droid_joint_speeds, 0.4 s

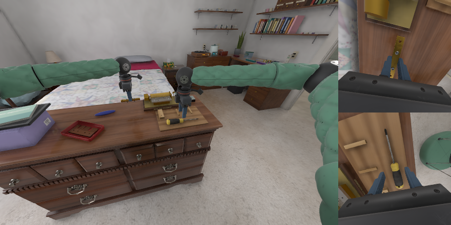R joints 104 45 -100 118 98 -85 -25, 662 -136 80, 0 0 -100, -99 -12 0, 54. L joints 102 40 -99 94 99 -88 -29, 832 185 97, 0 0 -100, -99 -14 0, 17. Torso joints 450. Base. Head -6 35. Camera 143 -8 462, 81 -8 -58, -10 -100 0

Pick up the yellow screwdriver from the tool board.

[0.00, 0.00, 0.00, 0.00, 0.00, 0.00, 0.00, 0.51, 0.02, -0.35, 0.04, -0.17, 0.06, -0.02, 0.17, 1.00, 0.000, 0.000, 0.000, -0.002, 0.00, 0.00]
